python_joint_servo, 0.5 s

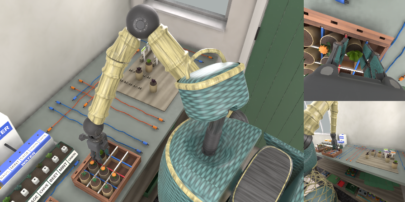R joints 136 -4 38 122 -50 -29 -111, 524 82 875, 0 0 -100, 15 -99 0, 44. Torso joints 613. Base. Camera -104 493 2060, 41 -53 -75, -78 -62 1
arm.servo_j([2.381, -0.077, 0.655, 2.129, -0.881, -0.510, -1.930])
arm.gripper.move(0.044)
torso.move(0.613)
base.move(0.000, 0.000, 0.000)

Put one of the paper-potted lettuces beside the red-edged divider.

arm.servo_j([2.380, -0.080, 0.652, 2.129, -0.883, -0.505, -1.927])
arm.gripper.move(0.042)
